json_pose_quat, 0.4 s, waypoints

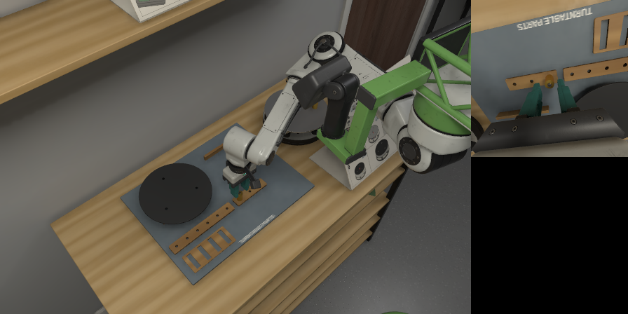R 674 284 72, 0 0 -100, -17 99 0, 33. Base. Camera 53 665 1120, 55 -32 -77, -52 -85 -1
{"arm": {"position": [0.674, 0.284, 0.072], "rotation": [0.002, -0.085, 0.996, 0.000], "gripper": 0.033}, "base": [0.000, 0.000, 0.000]}

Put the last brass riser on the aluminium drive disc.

{"arm": {"position": [0.673, 0.284, 0.043]}}
